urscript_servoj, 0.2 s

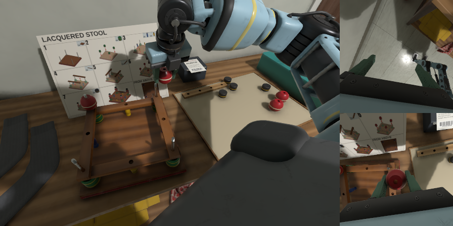R joints 125 58 -81 112 -99 95 68, 530 -303 186, 30 -8 -95, -25 -97 0, 47. L joints -16 72 69 118 89 -115 12, 303 547 156, 0 0 -100, 0 -100 0, 110. Torso joints 366. Base. Head -39 47. Camera 190 -50 467, 53 -43 -73, -63 -78 0
servoj([2.1852, 1.0066, -1.4155, 1.9591, -1.7328, 1.6513, 1.1847]) # right
rq_move(146) # right
servoj([-0.2812, 1.2556, 1.2054, 2.0605, 1.5472, -2.0014, 0.2136]) # left
rq_move(0) # left
set_torso([0.366])
set_base([0.000, 0.000, 0.0000])
set_head([-0.6794, 0.8188])

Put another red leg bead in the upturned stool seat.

servoj([2.1833, 0.9947, -1.4164, 1.9441, -1.7367, 1.6493, 1.1809]) # right
rq_move(169) # right
set_base([0.000, 0.000, -0.0001])
set_head([-0.6781, 0.8187])
